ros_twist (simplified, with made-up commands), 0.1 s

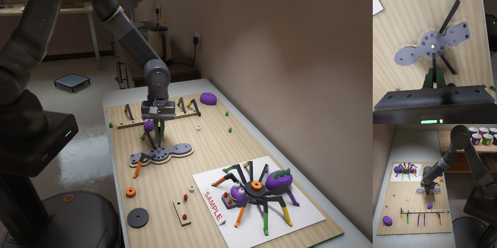R 495 122 868, 0 0 -100, -98 -22 0, 7. Base. Camera 708 -548 1399, -14 81 -57, 98 19 2

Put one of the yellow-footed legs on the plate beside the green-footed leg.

twist: {linear: {x: -0.001, y: -0.007, z: -0.041}, angular: {x: 0.00, y: 0.00, z: 0.00}}
gripper: {position: 0.000}
cmd_vel: {linear: {x: 0.000, y: 0.000}, angular: {z: 0.00}}
